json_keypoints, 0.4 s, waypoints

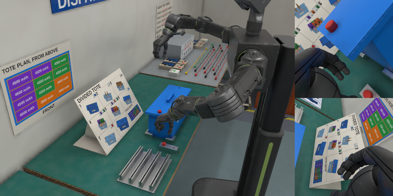R 476 -146 345, 1 0 -100, 70 71 1, 27, tips 13 20 105, 20 59 105, 6 59 105, -8 34 55, -18 33 50. L 408 212 104, 0 0 -100, -90 44 0, 35, tips 12 -15 104, 20 -63 105, 5 -63 105, -8 -34 55, -18 -33 50. Base. Camera 333 1273 839, 13 -87 -47, -99 -16 2
{"right": {"points": [475.3, -147.0, 464.5, 459.7, -163.1, 344.3, 492.4, -129.8, 344.7], "thumb": [12.7, 19.6, 104.5], "index": [19.9, 59.0, 104.9], "middle": [5.5, 58.7, 105.1], "ring": [-8.4, 33.5, 55.3], "little": [-17.8, 33.1, 50.3]}, "left": {"points": [408.0, 211.5, 224.3, 382.9, 223.9, 104.4, 432.6, 199.2, 104.3], "thumb": [12.4, -15.2, 104.5], "index": [20.5, -63.4, 105.4], "middle": [4.8, -63.2, 105.4], "ring": [-8.1, -33.6, 55.1], "little": [-17.7, -32.9, 49.8]}, "base": [0.0, 0.0, 0.000]}

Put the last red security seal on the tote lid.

{"right": {"points": [478.3, -201.5, 482.7, 462.3, -217.8, 362.7, 494.7, -184.9, 362.8], "thumb": [12.8, 19.5, 104.5], "middle": [5.6, 58.6, 105.1], "ring": [-8.0, 33.3, 55.2], "little": [-17.5, 33.2, 50.3]}, "left": {"points": [406.7, 211.1, 205.7, 381.9, 223.4, 85.7, 431.5, 198.8, 85.7], "thumb": [12.6, -15.4, 104.4], "little": [-17.4, -33.0, 49.8]}, "base": [0.0, -0.1, 0.000]}
